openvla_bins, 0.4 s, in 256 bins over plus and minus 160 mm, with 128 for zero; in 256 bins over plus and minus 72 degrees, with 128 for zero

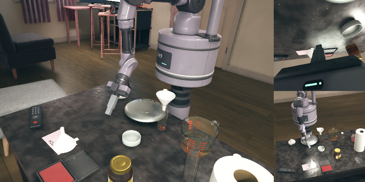R -134 101 945, -35 91 -20, 88 25 -41, 0. Camera 603, 5 -89 -45

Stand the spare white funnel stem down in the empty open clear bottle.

119 105 107 128 130 130 93
